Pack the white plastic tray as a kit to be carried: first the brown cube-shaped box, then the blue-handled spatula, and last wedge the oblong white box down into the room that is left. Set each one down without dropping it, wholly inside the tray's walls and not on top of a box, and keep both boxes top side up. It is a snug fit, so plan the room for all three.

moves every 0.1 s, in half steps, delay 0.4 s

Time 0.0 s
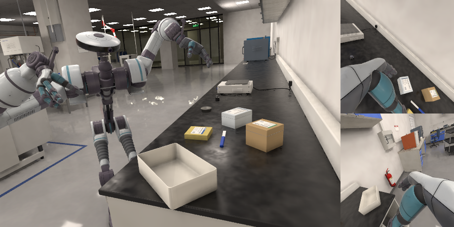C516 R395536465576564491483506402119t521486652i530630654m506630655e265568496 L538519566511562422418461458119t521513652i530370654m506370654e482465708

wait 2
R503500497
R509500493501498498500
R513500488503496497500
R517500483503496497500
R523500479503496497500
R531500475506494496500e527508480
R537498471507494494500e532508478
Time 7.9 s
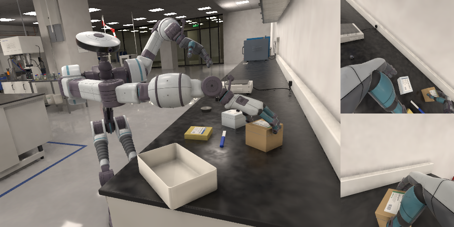C516 R584581460553582521550490414093t521501654i530615655m506615655e429543498 L538519566511562422418461458119t521513652i530370654m506370654e482465708

R472414483500512500500
R453440465500524500500
R436472456500532500500
R425494450500536500500
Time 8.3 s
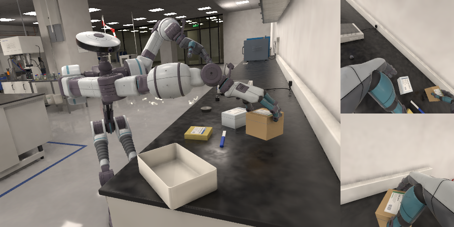C516 R584566460553582521550490414093t521501654i529615655m506614655e430536499 L538519566511562422418461458119t521513652i530370654m506370654e482465708

R425498450500538500500
R427498450500538500500
R427498450502538501500
R425502450501538503500
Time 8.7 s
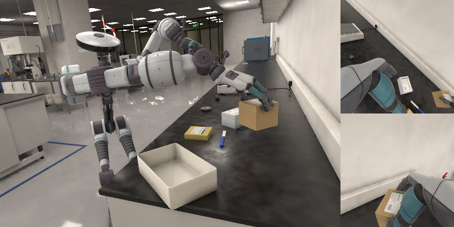C516 R573556451556582510532489406093t521501654i529615655m506614655e421526492 L538519566511562422418461458119t521513652i530370654m506370654e482465708

R426500448501538503500
R428500449501538503500
R429500451499538502500
R427500450499538502500
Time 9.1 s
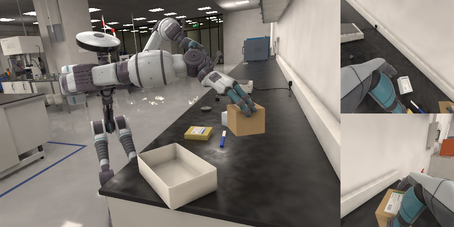C516 R556556439557582494503490401093t521501654i529615655m506614655e410522484 L538519566511562422418461458119t521513652i530370654m506370654e482465708

R428500449501538503500
R428500447501540503500
R428500449501540503500
R428500449501540503500
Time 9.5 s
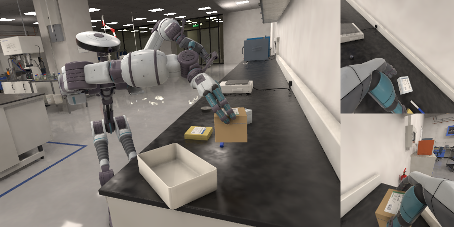C516 R540556427553582477475490404093t521501654i529615655m506614655e404519481 L538519566511562422418461458119t521513652i530370654m506370654e482465708

R428500449501538503500
R429500449499538502500
R430500447499540502500
R430500447501540503500
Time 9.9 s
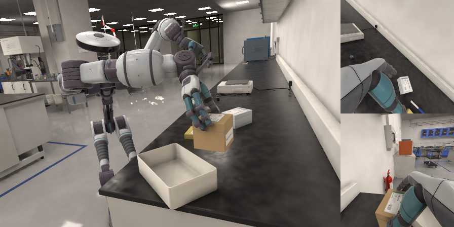C516 R524556415544582464448490415093t521501654i529615655m506614655e401518479 L538519566511562422418461458119t521513652i530370654m506370654e482465708

R432500448502538501500
R442504456500532500500
R458510471499524502500
R476510484499514502500
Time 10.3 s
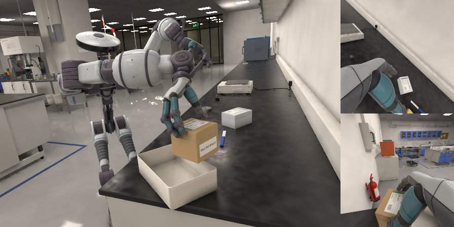C516 R508556403532582453426490433093t521501654i529615655m506614655e401518479 L538519566511562422418461458119t521513652i530370654m506370654e482465708

R491504495499506502500
R498500499
hold
hold
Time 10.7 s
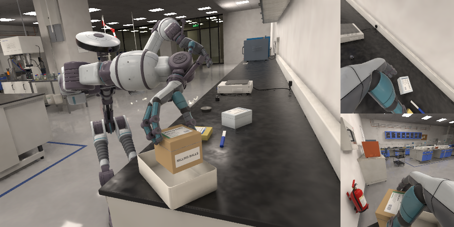C516 R496557395521582447414490450093t521501654i529615655m506614655e403519480 L537519566511562422418461458119t521513652i530370654m506370654e482465708

hold
R499516497502502501500
R500532494
R502544494e501530498
R501548498e496532494
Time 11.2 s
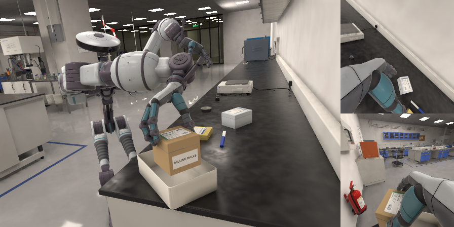C516 R496557394520582447413490451093t521501654i529615655m506614655e404520480 L538519566511562422418461458119t521513652i530370654m506370654e482465708

R498552499
R500550500
R500550500501500498500
R500548500
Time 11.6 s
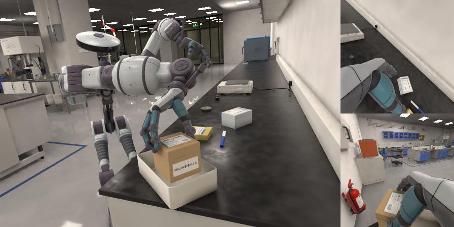C516 R496564393519583447413490452093t521501654i529615655m506614655e405524480 L538519566511562422418461458119t521513652i530370654m506370654e482465708

R500532494
R502516490
R501506492
R500506496
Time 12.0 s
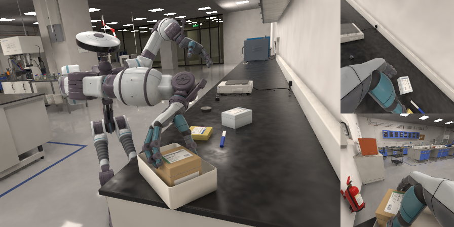C516 R496575393520583448413490452093t521501654i529615655m506614655e404530479 L538519566511562422418461458119t521513652i530370654m506370654e482465708

R500506496
Ri500484500m500492499
hold
hold
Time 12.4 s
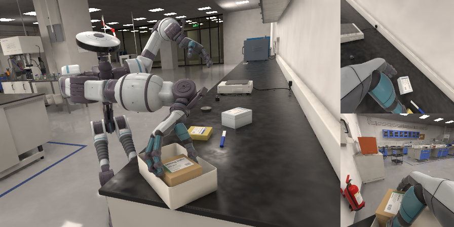C516 R496580391520583448413490452093t521501654i529615655m506614655e406533480 L538519566511562422418461458119t521513652i530370654m506370654e482465708

Rt501519501i500488501m500494500
Rt500506500i500496500m500498500
Rt500499500i500501500m500500501
Rm500501500
R501504498
Rt500500501i500500501m500501500
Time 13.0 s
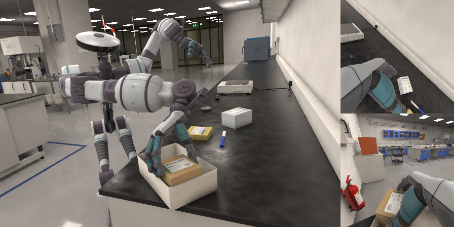C516 R496580391520583447413490452093t521501654i530615655m506614654e406533480 L537519566511562422418461458119t521513652i530370654m506370654e482465708

Rt500498500i500502500m500503500
Rt500496500i500505500m500507500
Rt500495500i500505500
Rt500497500i500503500m500503500
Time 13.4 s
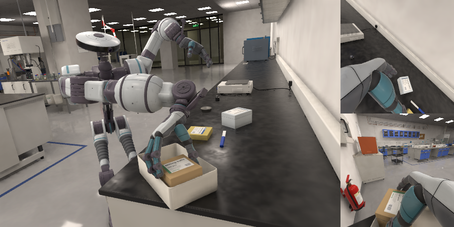C516 R496581391520583448413491452098t521498653i530617654m506616654e406533480 L537519566511562422418461458119t521513652i530370654m506370654e482465708

R500496500t500501500
R500478500t500502500
R501458503500498500500
R508448514500490504500
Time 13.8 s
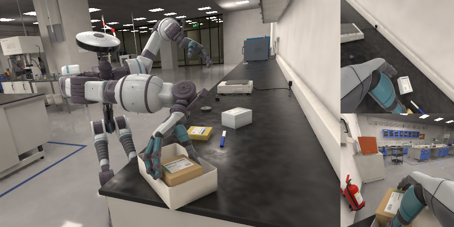C516 R496581391520583448413491452109t521493654i530622655m506622654e406534480 L538519566511562422418461458119t521513652i530370654m506370654e482465708

R514452525500480506500
R521470534501472509500
R524492539502468511500
R527500542500466511500
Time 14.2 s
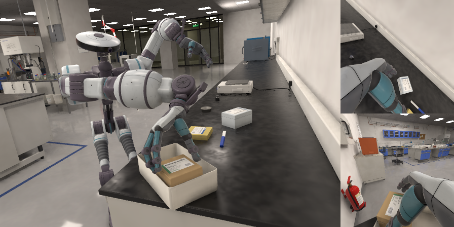C516 R496575391520583448414490451107t521494654i530622655m506622654e405531480 L538519566511562422418461458119t521513652i530370654m506370654e482465708

R527500542501466509500
R524500543503464510500
R524500543502464511500
R527500542502466511500
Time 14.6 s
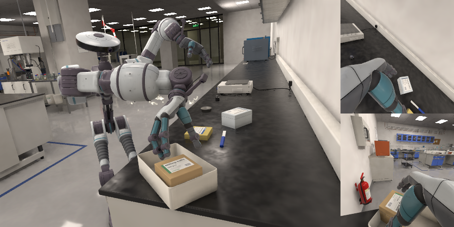C516 R501570399525585453427484434107t521494654i530622655m506622654e399525477 L538519566511562422418461458119t521513652i530370654m506370654e482465708

R527500542503466510500
R527502542503464510500
R525502542503464510500
R527500542501466509500
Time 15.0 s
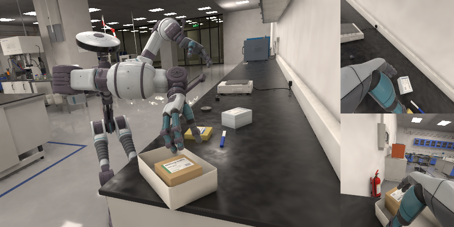C516 R507570409529587460449479417107t521494654i530622655m506622654e393522474 L537519566511562422418461458119t521513652i530370654m506370654e482465708

R527498540501466509500
R527500540502464511500
R527500540502464511500
R527500542503466510500
